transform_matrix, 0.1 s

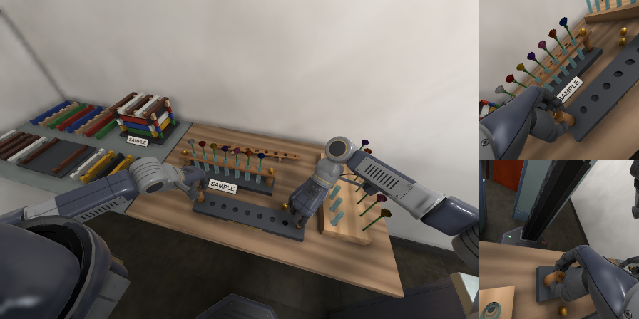R 416 -95 84, 0 -1 -100, -85 52 0, 18, tips 15 30 124, 24 62 126, 6 63 125, -10 40 63, -21 39 57. L 418 256 84, -1 0 -100, -97 23 0, 18, tips 16 -30 124, 24 -63 125, 6 -63 125, -10 -40 63, -21 -39 57. Base. Camera 111 23 632, 66 19 -73, 27 -96 0
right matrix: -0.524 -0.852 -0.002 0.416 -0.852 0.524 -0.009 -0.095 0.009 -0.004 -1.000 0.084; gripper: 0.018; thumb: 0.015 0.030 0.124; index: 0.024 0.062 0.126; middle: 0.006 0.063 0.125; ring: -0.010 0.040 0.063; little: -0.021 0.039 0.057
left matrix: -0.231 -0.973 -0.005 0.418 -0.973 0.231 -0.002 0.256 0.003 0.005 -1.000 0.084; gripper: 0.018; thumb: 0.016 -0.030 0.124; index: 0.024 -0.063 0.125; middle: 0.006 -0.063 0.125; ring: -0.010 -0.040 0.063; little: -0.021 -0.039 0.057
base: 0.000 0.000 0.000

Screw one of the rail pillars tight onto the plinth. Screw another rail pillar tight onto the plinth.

right matrix: -0.820 -0.572 -0.001 0.416 -0.572 0.820 -0.003 -0.095 0.002 -0.002 -1.000 0.085; gripper: 0.003; thumb: 0.016 0.037 0.122; index: 0.023 0.057 0.124; middle: 0.006 0.060 0.124; ring: -0.010 0.040 0.061; little: -0.020 0.039 0.055
left matrix: -0.539 -0.842 -0.005 0.417 -0.842 0.539 0.001 0.256 0.002 0.005 -1.000 0.084; gripper: 0.003; thumb: 0.016 -0.038 0.122; index: 0.023 -0.058 0.124; middle: 0.006 -0.059 0.124; ring: -0.010 -0.040 0.061; little: -0.020 -0.040 0.054
